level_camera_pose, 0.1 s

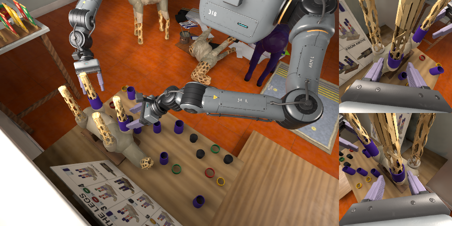R -303 623 534, 22 66 -72, -96 0 -29, 61. L -123 623 395, -76 65 3, 5 0 100, 62. Base. Camera 838, 3 83 56, 100 -3 0
R424656384522566428404500471061 L469656349424565503505500600062 B500500500

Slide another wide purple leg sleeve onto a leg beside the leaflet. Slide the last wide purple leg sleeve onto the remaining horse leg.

R428660393523565428405500470064 L480659351424565504506500600062
